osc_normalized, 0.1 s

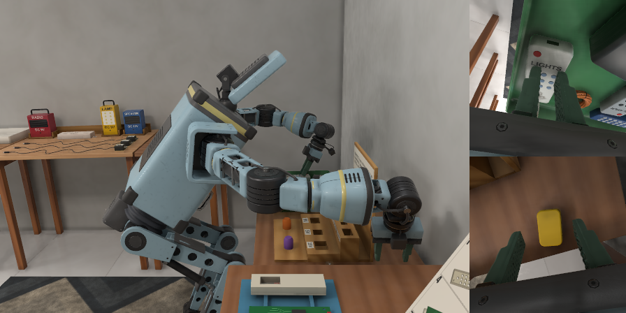R 498 -620 82, 12 33 -94, 94 -33 1, 57. L 536 179 41, -44 7 -90, -14 -99 -1, 17. Base. Camera -18 -1448 643, 14 95 -29, 99 -16 -5

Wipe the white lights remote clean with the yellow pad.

[0.001, 0.007, -0.062, -0.002, 0.014, 0.015, -0.03, 0.000, 0.000, 0.000, 0.000, 0.000, 0.000, 0.68, 0.000, 0.000, 0.000]
